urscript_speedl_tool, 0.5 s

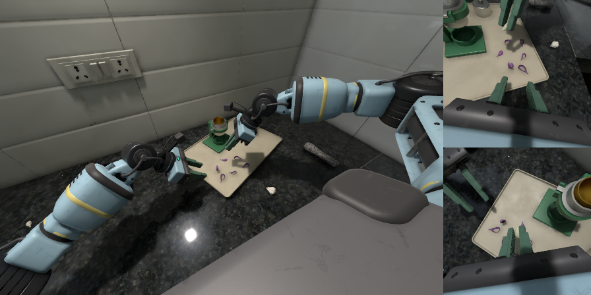R 28 404 415, -49 87 2, 1 -1 100, 11. L -74 437 324, 68 68 27, 37 1 -93, 40. Base. Head -27 45. Camera 514, 0 71 71, 100 0 0

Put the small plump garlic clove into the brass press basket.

speedl(in_tool([0.065, 0.065, -0.072, -0.35, 0.04, 0.59]), a=5) # right
rq_move(236) # right
speedl(in_tool([0.000, 0.000, 0.000, 0.00, 0.00, 0.00]), a=5) # left
rq_move(162) # left
set_base([0.000, 0.000, 0.000])
set_head([0.00, 0.00])
